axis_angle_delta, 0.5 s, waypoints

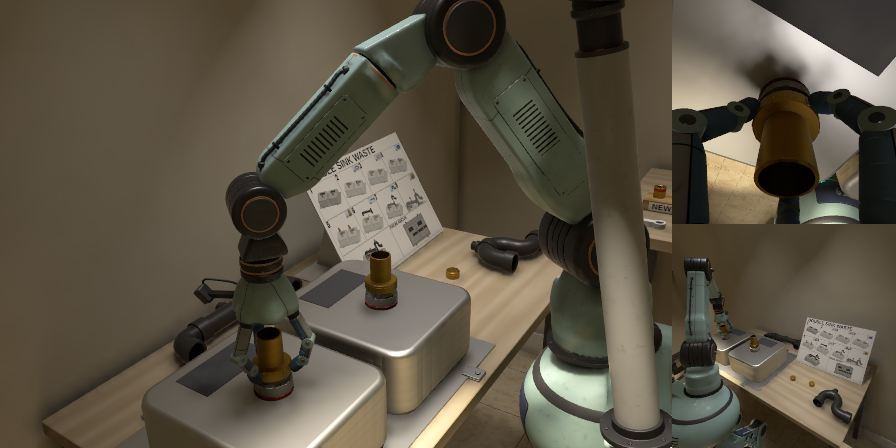R 374 261 169, 0 1 -100, -28 -96 -1, 49, tips 0 -31 145, 31 13 146, -23 22 145. Base. Camera -51 947 725, 38 -84 -39, -92 -39 -5

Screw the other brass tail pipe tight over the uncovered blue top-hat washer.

position: 0.0 0.0 0.0; rotation: 0.00 -0.01 1.00 5.2; gripper: 6.1; thumb: 0.0 -0.8 0.1; index: 0.7 0.2 0.0; middle: -0.8 0.3 0.1
base: 0.0 0.0 0.0
